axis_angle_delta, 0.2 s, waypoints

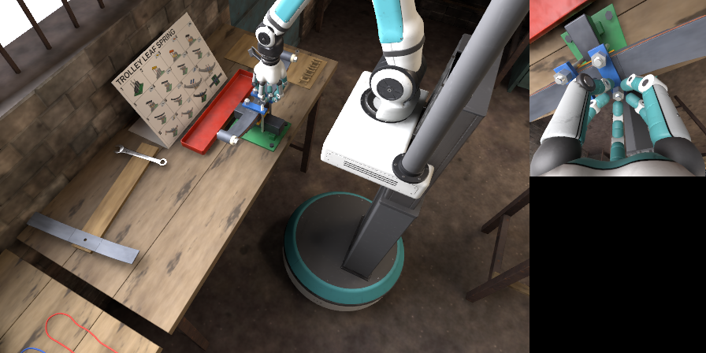R 438 -15 1020, 0 0 -100, -98 -20 0, 28, tips 0 -22 147, 20 -7 146, 13 18 146, -13 18 146, -21 -7 146. Base. Camera 30 793 1923, 25 -47 -85, -88 -47 0

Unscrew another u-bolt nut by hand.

position: -0.1 -0.1 -0.1; rotation: 0.24 -0.86 0.45 0.2; gripper: 2.8; index: 0.0 0.0 0.0; middle: 0.0 0.0 0.0; ring: 0.0 0.0 0.0; little: 0.0 0.0 0.0
base: 0.0 0.0 0.0
